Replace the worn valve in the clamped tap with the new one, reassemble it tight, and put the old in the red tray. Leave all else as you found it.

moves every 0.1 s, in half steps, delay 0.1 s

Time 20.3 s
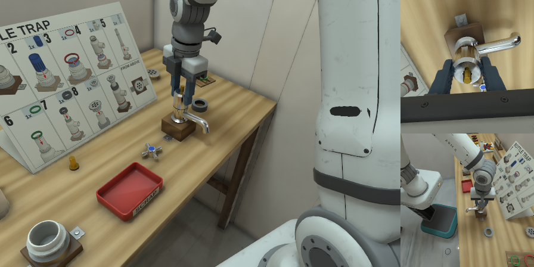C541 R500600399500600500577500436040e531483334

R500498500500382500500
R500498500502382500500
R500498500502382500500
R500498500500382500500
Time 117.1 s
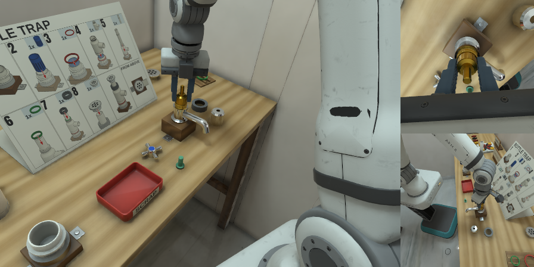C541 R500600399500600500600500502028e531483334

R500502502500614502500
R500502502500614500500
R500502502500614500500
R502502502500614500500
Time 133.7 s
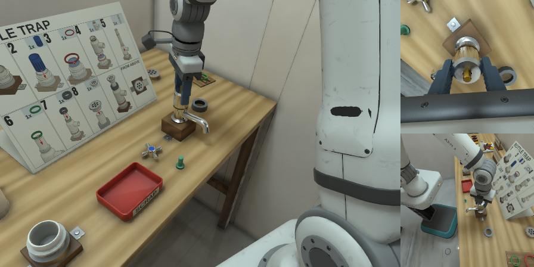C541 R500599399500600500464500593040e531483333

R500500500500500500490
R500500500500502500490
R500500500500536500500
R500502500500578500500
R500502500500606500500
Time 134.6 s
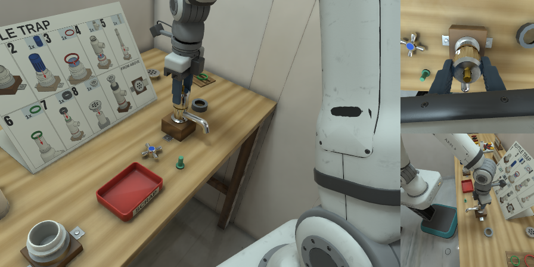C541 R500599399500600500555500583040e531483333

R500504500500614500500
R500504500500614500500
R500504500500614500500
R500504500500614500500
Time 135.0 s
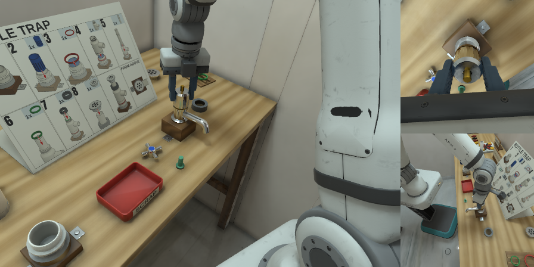C541 R500599399500600500598500519040e531483333

R500504500500614502500
R500504500500614502500
R500504500500614500500
R500504500500614502500
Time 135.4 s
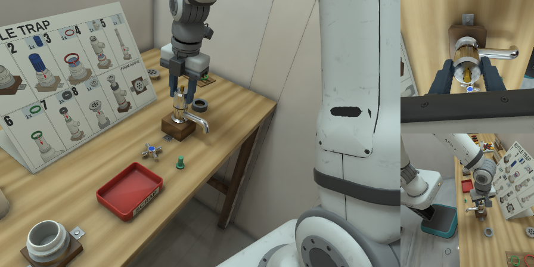C541 R500599399500600500582500443040e531483333

R500504500500616502500
R500504500500616500500
R500504500500614500500
R500504500500614502500
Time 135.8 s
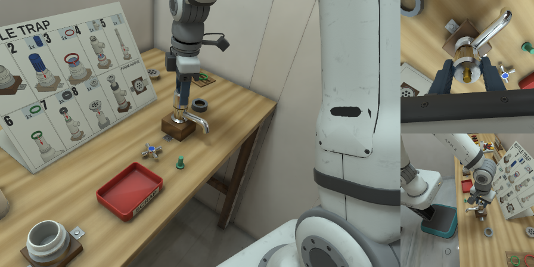C541 R500599399500600500515500401040e531483333

R500504500500614500500
R500504500500614500500
R502504500500612500500
R500504500500578500500
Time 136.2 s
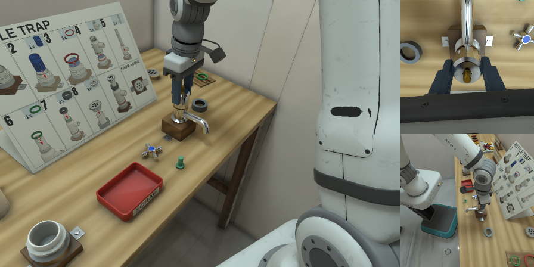C541 R500599399500600500440500420040e531483333

R500504500500536500500
hold
hold
R500500500500500500500
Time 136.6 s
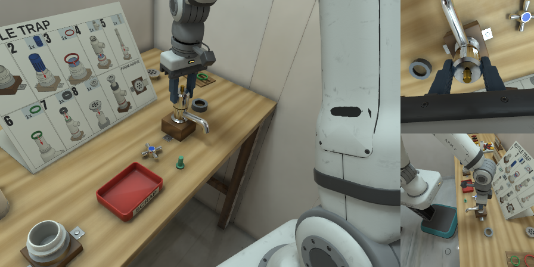C541 R500599399500600500422500438040e531483333

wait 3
R500500500500500500510
R500500500500500500508
hold
hold
R500500500500498500500
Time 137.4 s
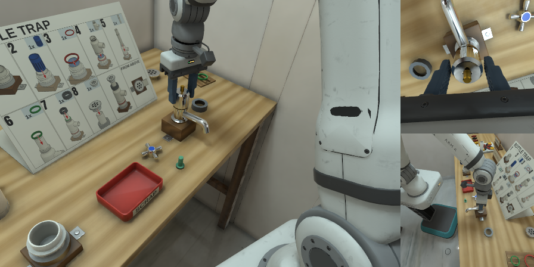C541 R500599399500600500421500438048e531483333

R500500500500470500500
R500502500500426500500
R502502500500396500500
R502502500500386500500
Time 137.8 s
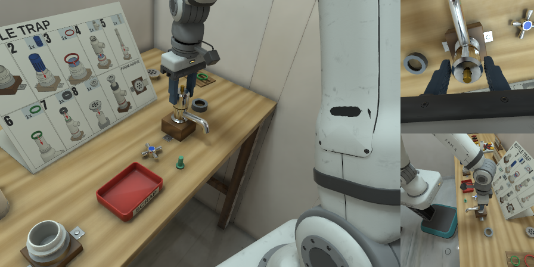C541 R500599399500600500438500422048e531483334

R500500500500384500500
R500498500500382500500
R500498500500382500500
R500498500500384500500
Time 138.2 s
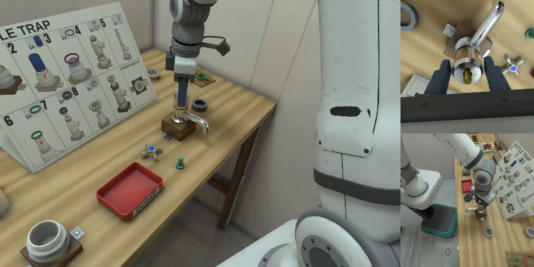C541 R500600399500600500513500401048e531483334

R500500500500384500500
R500500500500384500500
R500500498500384500500
R500498498500384500500
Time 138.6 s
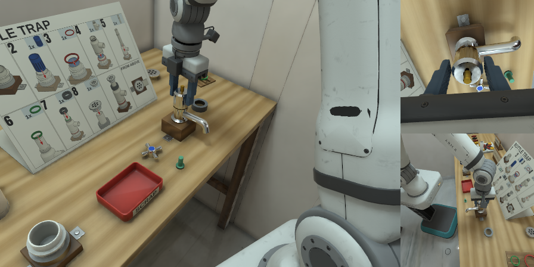C541 R500600399500600500581500442048e531483334

R500498500500384500500
R500500500500384500500
R502500500500384500500
R500500500500384500500
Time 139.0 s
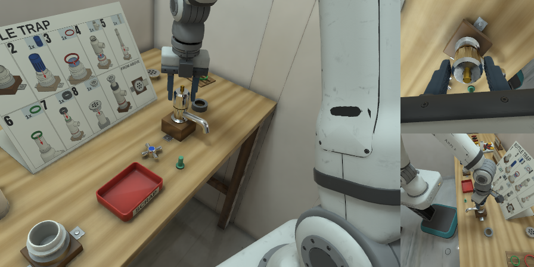C541 R500599399500600500598500519048e531483334

R500498500502384500500
R500500500502382500500
R500498500500382500500
R500498500500384500500
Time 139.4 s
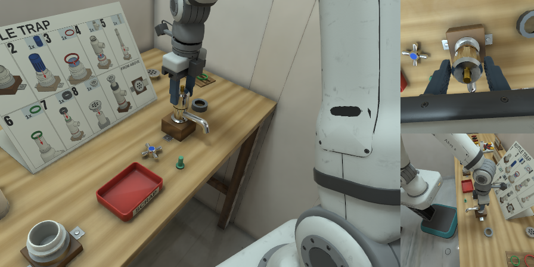C541 R500599399500600500553500585048e531483333

R500500500500384500500
R502500498502384500500
R500500500500412500500
R500498500500456500500
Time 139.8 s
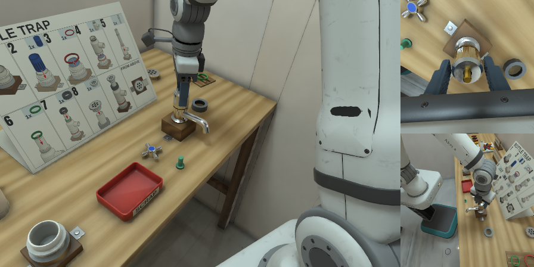C541 R500599399500600500475500597048e531483333

hold
hold
R500500500500500500460
R500500500500500500460
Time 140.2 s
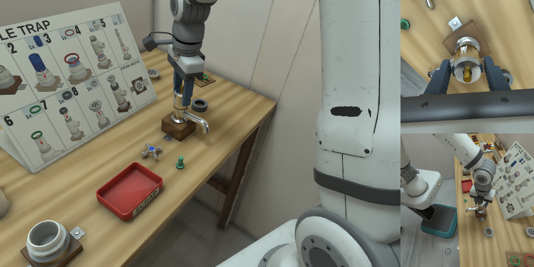C541 R500599399500600500456500590048e531483333

R500500500500500500460
R500500500500502500490
R500500500500502500490
R500500500500528500490
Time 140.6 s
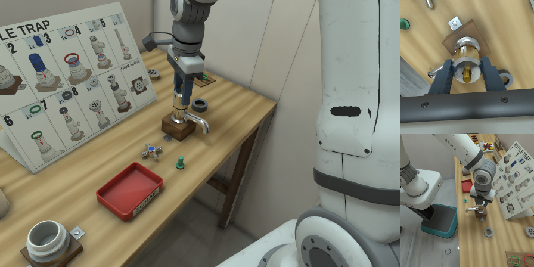C541 R500599399500600500457500590040e531483333

R500502500500572500500
R500502500500604500500
R500502500500614500500
R500502500500616500500
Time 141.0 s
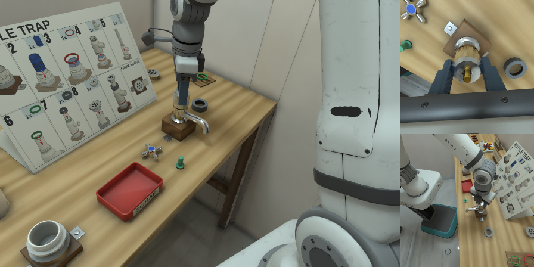C541 R500599399500600500497500600040e531483333

R500502500500616500500
R500502500500616500500
R500502500500616500500
R500502500498618500500
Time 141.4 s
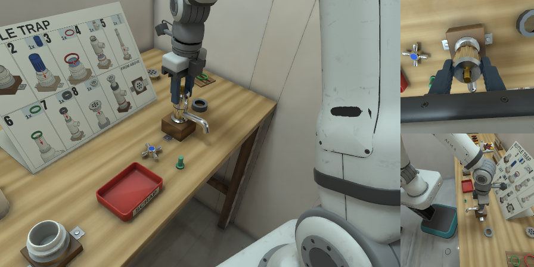C541 R500599399500600500570500571040e531483333

R500502500498618500500
R500502500500616500500
R500502500500616502500
R500502500500616502500
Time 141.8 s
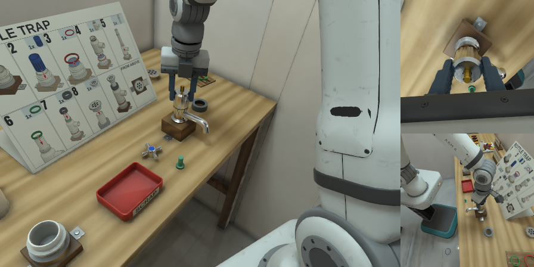C541 R500599399501600500600499497040e531483333

R500502500500616502500
R500502500500616502500
R502502500500618502500
R502502500500618502500
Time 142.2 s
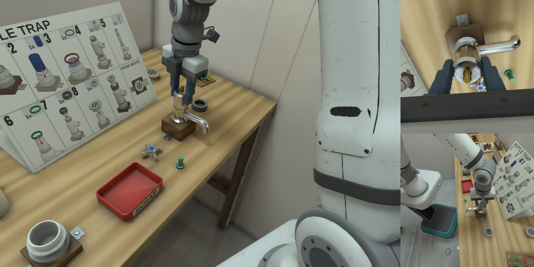C541 R500599399501600500567500426040e531483333

R502502500500616502500
R502502500500616502500
R502502500500616500500
R502502500500618500500
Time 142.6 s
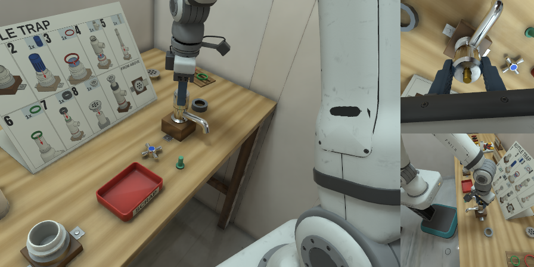C541 R500599399500600500491500400040e531483334

R502502500500616500500
R502502500500588500500
R502502500500544500500
hold
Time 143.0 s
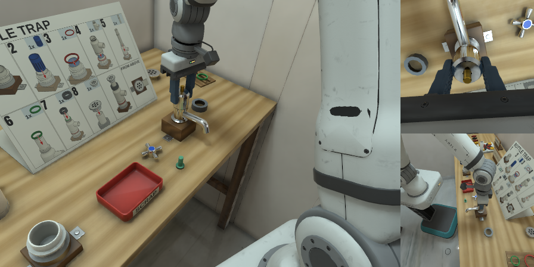C541 R500600399500600500426500433040e531483334

hold
R502502500500500500510
R502502500500500500508
hold
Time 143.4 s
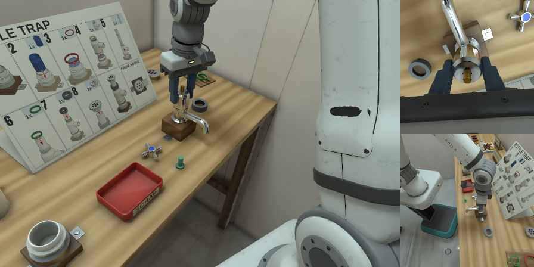C541 R500600399500600500422500438040e531483334

hold
hold
R500500500500472500500
R500500500500428500500
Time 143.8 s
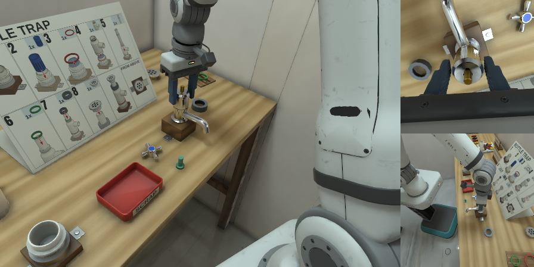C541 R500600399500600500422500437048e531483334

R500500500500396500500
R500498500500386500500
R500498500500386500500
R500498500500386500500
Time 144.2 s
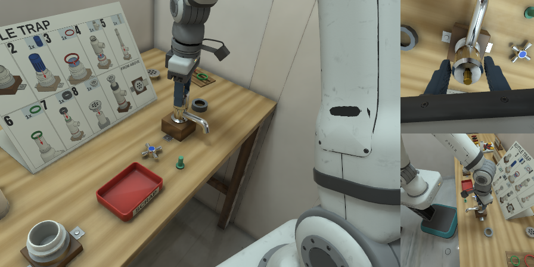C541 R500600399500600500482500402048e531483334

R500500500500384500500
R500500500500384500500
R500500500500384500500
R500500498500386500500
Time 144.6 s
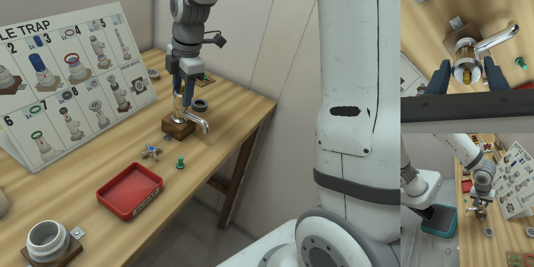C541 R500600399500600500559500419048e531483334

R500500498500386500500
R500498500500386500500
R500498500500384500500
R500498500500384500500
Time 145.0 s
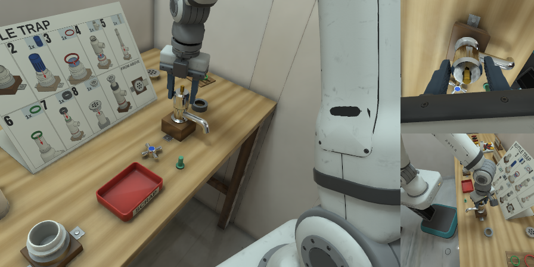C541 R500600399500600500599500486048e531483334

R500500500500384500500
R500500500500386500500
R500500500500386500500
R500500500500386500500
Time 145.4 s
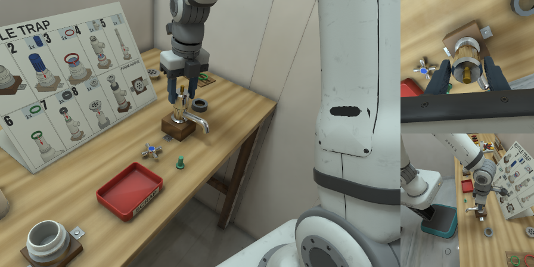C541 R500600399500600500579500562048e531483334

R500498500500384500500
R500500500500384500500
R500500500502386500500
R500500500502386500500
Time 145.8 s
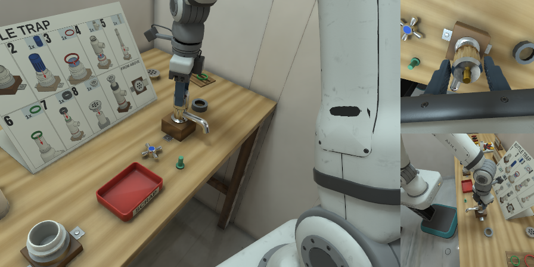C541 R500600399500600500510500600048e531483334

R500498500500386500500
R500498500500386500500
R502500500500412500500
R502500498500456500500
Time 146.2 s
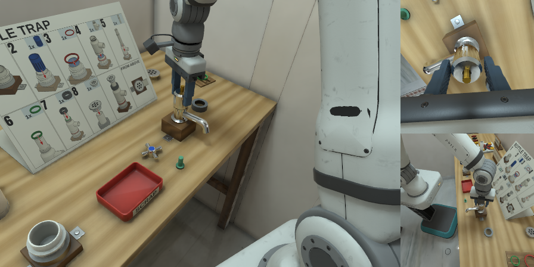C541 R500600399500600500436500577048e531483334

R500500500500488500500
hold
R500500500500500500460
R500498498500500500460
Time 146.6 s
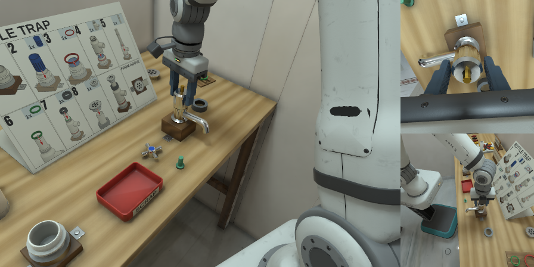C541 R500600399500600500428500570048e531483334

R500498500500500500460
R500500500500500500460
R500500500500502500490
R500500500500528500490
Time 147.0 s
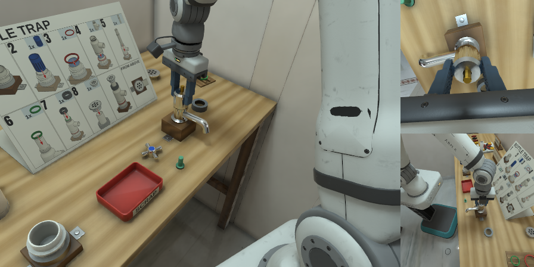C541 R500599399500600500428500570040e531483334

R500502500500572500490
R500502500500602500500
R500502500500614500500
R500502500500614500500
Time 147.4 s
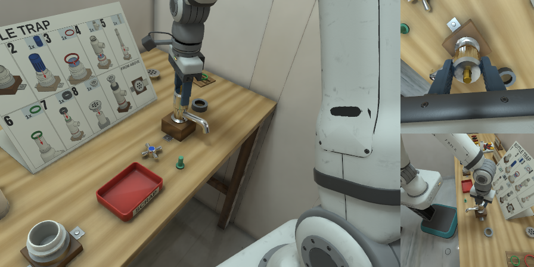C541 R500599399500600500472500596040e531483334

R500502500500614500500
R500502500500614500500
R500502500500616500500
R500502500500616502500
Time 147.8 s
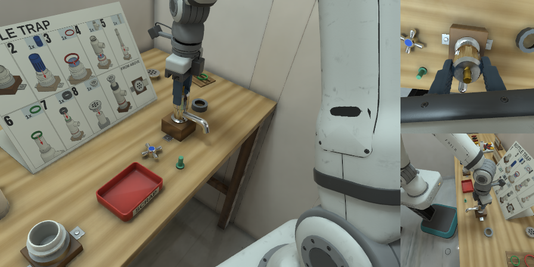C541 R500600399500600500549500587040e531483334

R500502500500614502500
R500502500500614500500
R500502500498614500500
R500502500500614502500
